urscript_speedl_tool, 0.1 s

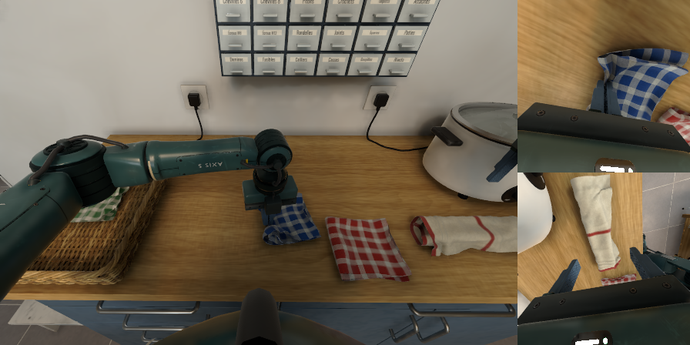R 479 302 273, 0 100 0, -1 0 -100, 90. L 22 443 323, -1 100 1, 98 1 17, 2. Base. Head 0 42. Camera 1358, 0 67 74, 100 0 0

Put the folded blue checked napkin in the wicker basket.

speedl(in_tool([0.000, 0.000, 0.000, 0.00, 0.00, 0.00]), a=5) # right
rq_move(46) # right
speedl(in_tool([0.000, 0.000, 0.000, 0.00, 0.00, 0.00]), a=5) # left
rq_move(255) # left
set_base([0.000, 0.000, 0.00])
set_head([0.00, 0.00])
